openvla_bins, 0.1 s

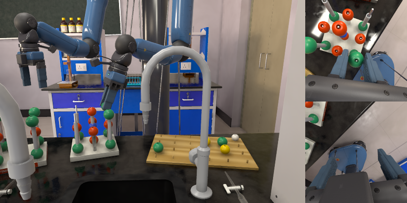R -462 -70 854, 1 97 24, -86 -11 49, 94. L -168 13 781, -33 94 7, -41 -21 89, 36. Base. Camera 1135, -1 -97 -24

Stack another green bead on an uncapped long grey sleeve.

128 128 128 128 128 128 255 128 128 128 128 128 128 112 128 128 128
